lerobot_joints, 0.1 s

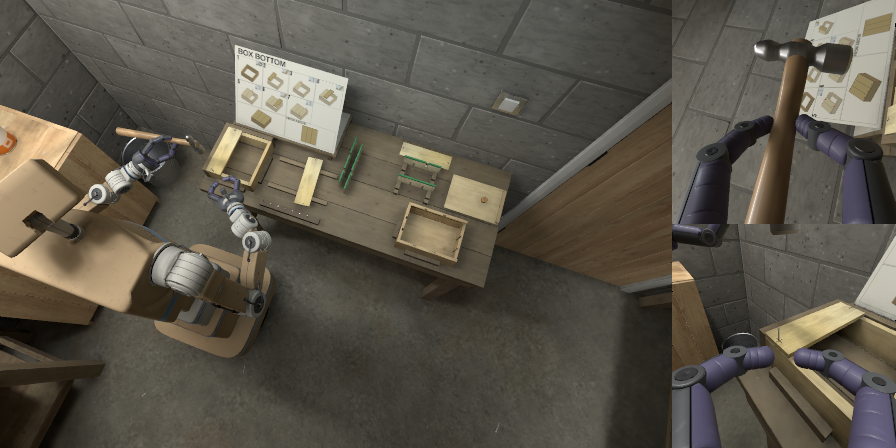R joints -6 20 -3 123 -49 -16 121, 388 -100 123, 61 76 -24, 78 -63 0, 15, tips 0 -16 130, 0 16 131. L joints -3 17 -31 122 -1 -3 24, 424 58 245, 76 -59 27, 9 -31 -95, 16, tips 0 17 145, 0 -15 147. Torso joints 512. Base. Camera -18 -709 1385, 29 11 -95, 34 -94 -1
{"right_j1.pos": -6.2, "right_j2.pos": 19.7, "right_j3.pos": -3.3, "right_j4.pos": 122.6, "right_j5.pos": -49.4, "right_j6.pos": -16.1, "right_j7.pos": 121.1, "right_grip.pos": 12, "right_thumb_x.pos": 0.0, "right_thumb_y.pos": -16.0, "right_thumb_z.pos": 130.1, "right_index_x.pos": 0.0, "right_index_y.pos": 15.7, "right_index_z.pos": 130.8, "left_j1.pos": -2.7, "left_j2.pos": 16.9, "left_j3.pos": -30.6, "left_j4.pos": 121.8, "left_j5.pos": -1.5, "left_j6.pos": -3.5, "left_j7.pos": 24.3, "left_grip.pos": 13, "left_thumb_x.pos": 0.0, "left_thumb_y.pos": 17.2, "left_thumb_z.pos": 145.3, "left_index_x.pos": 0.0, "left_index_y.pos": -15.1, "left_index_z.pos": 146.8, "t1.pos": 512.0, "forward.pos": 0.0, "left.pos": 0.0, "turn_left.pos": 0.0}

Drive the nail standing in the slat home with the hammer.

{"right_j1.pos": -6.2, "right_j2.pos": 19.7, "right_j3.pos": -3.3, "right_j4.pos": 122.6, "right_j5.pos": -49.4, "right_j6.pos": -16.1, "right_j7.pos": 121.1, "right_grip.pos": 12, "right_thumb_x.pos": 0.0, "right_thumb_y.pos": -16.4, "right_thumb_z.pos": 130.0, "right_index_x.pos": 0.0, "right_index_y.pos": 16.2, "right_index_z.pos": 130.7, "left_j1.pos": -2.6, "left_j2.pos": 16.7, "left_j3.pos": -30.6, "left_j4.pos": 121.5, "left_j5.pos": -1.4, "left_j6.pos": -2.9, "left_j7.pos": 24.4, "left_grip.pos": 0, "left_thumb_x.pos": 0.0, "left_thumb_y.pos": -10.9, "left_thumb_z.pos": 131.3, "left_index_x.pos": 0.0, "left_index_y.pos": 23.3, "left_index_z.pos": 122.6, "t1.pos": 512.1, "forward.pos": 0.0, "left.pos": 0.1, "turn_left.pos": 0.0}
